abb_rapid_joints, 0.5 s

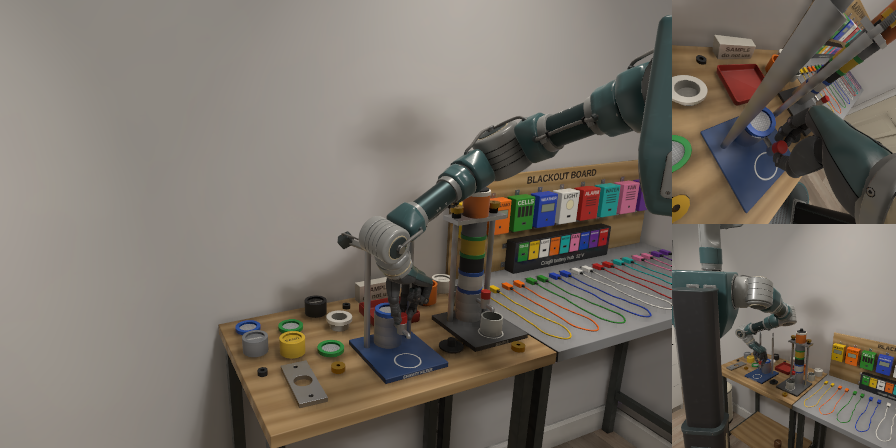R joints 65 20 -103 80 -122 101 -16, 493 -110 106, 1 1 -100, -9 -100 -1, 15, tips 14 31 124, 25 62 126, 6 61 125, -10 43 56, -22 42 50. Torso joints 857. Base. Camera 93 777 595, 51 -81 -29, -85 -53 -1
MoveAbsJ [65.3,20.4,-102.6,80.4,-122.2,101.2,-16.3], vmax, fine, tool0;
g_MoveTo 15.4;
Set_thumb [14.4,31.0,123.9];
Set_index [24.6,61.7,126.1];
Set_middle [6.1,61.2,125.1];
Set_ring [-9.8,43.0,55.6];
Set_little [-21.9,41.7,50.4];
Set_torso [857.0];
Set_base [0.0,0.0,0.0];

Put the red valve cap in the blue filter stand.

MoveAbsJ [65.2,20.3,-102.6,80.3,-122.2,101.1,-16.1], vmax, fine, tool0;
g_MoveTo 32.8;
Set_thumb [15.3,22.5,123.9];
Set_index [24.1,71.0,125.5];
Set_middle [6.0,71.5,125.1];
Set_ring [-9.9,42.0,59.6];
Set_little [-21.8,40.7,53.4];
Set_base [0.1,0.1,0.0];
